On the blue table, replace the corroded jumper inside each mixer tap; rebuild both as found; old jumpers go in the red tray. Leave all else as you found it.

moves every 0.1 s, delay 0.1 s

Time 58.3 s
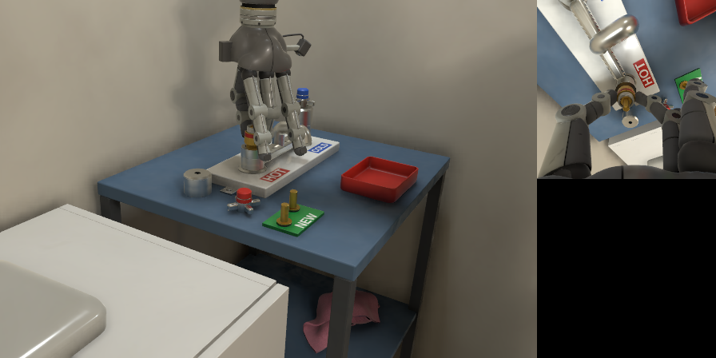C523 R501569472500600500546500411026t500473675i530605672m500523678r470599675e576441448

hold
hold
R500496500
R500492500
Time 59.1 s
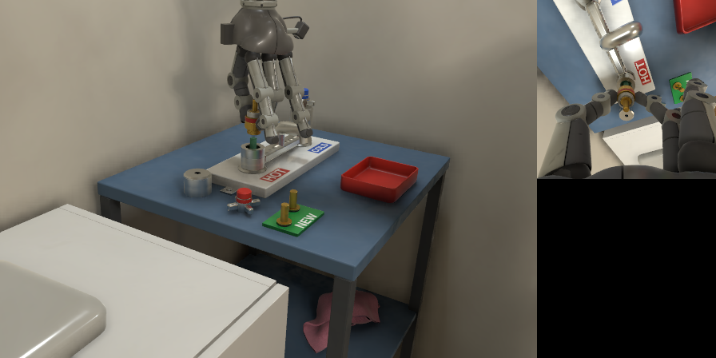C523 R501561472500600500554500416026t500473675i530605672m500523678r470599675e579438447

R519501488
R528513482500501500500
R535522479500502500500
R537528478
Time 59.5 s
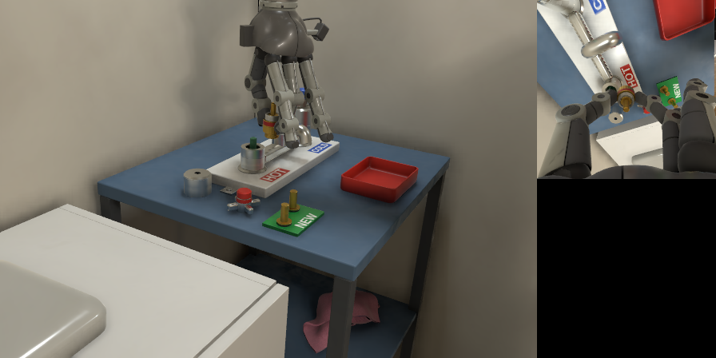C523 R509562467500600500553500415026t500473675i530605672m500523678r470599675e584433444

R534531480500501500500
R529530482500502499500
R521526487
R513521492
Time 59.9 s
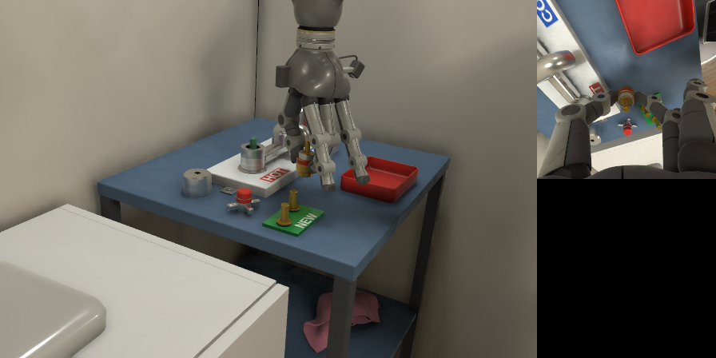C523 R524577457500600500551500414026t500473675i530605672m500523678r470599675e586431443

R506516497
R502511499
R500506500
R500503500
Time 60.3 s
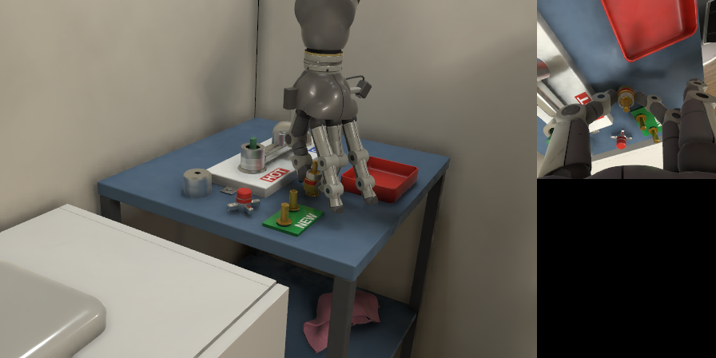C523 R526583455500600500551500414026t500473675i530605672m500523678r470599675e583433444

R500502500
Re498499497
hold
hold
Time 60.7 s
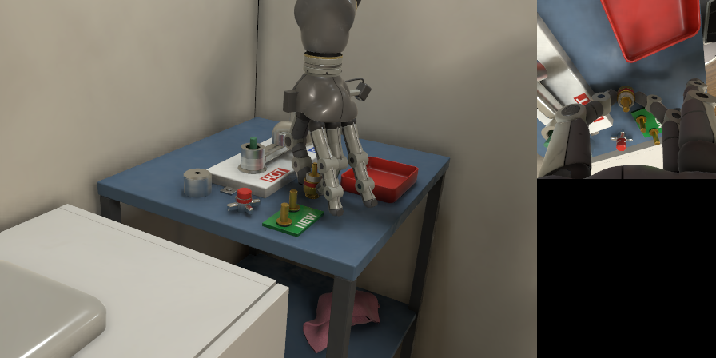C523 R526584456501600500551500414026t500473675i530605672m500523678r470599675e582434444

Rt500506498i500502499m500490497r500500499
Rt500502499i500501500m500497499r500500499
R500498500t500499500m500501500r500501500
R500496500t500498500m500502500r500501500
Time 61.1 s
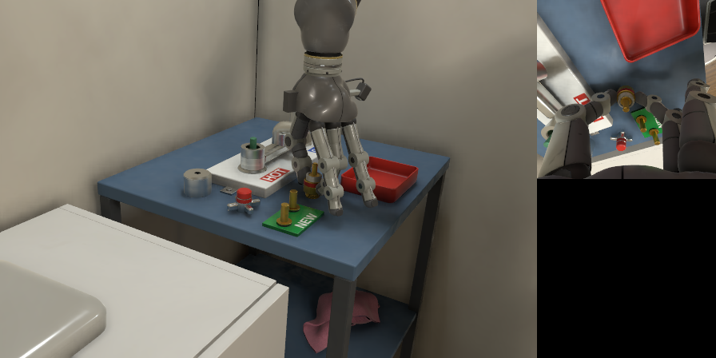C523 R526584455501600500551500414027t500473675i530606672m500523678r470598675e582434444

R500491500t500497500m500503500
R500484500t500501500i500517488m500498499r500525482
R500474500t500505499i500518486m500492498r500522485
R500468500t500509498i500511492m500486496r500510493
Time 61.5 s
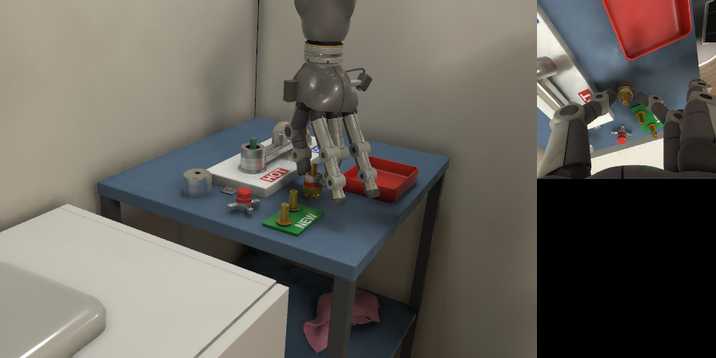C523 R526580456500600500551500414031t500471676i530608670m500525678r470604672e584432442

R495470503t500502501i500509492m500499501r500508493
R488476507t500503501m500502502
R477483515t500500501i500502498m500500501r500506495
R467487520t500502501i500504497m500501501r500503498
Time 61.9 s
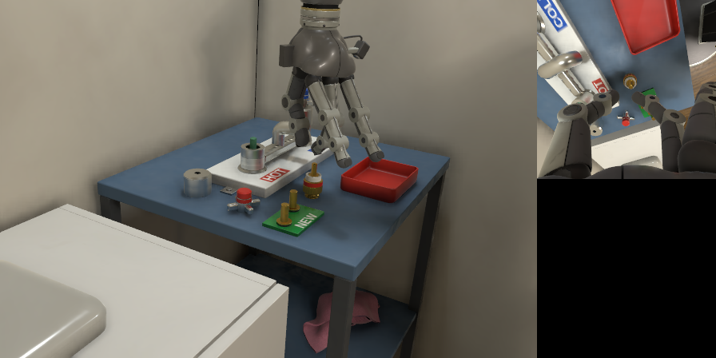C523 R523566458500600500551500414020t500476676i530621660m500520678r470623658e589426439

R460491523t500501500i500503497
R459495524i500504496
R465499522500500501500i500502498
R473504517m500501500
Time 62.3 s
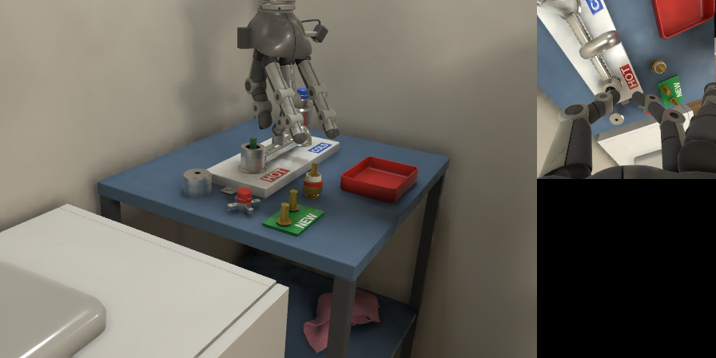C523 R506563468501600499551499414019t500477676i530624657m500520678r470625657e583433444

R485511510
R495515503
R500514500
R500511500
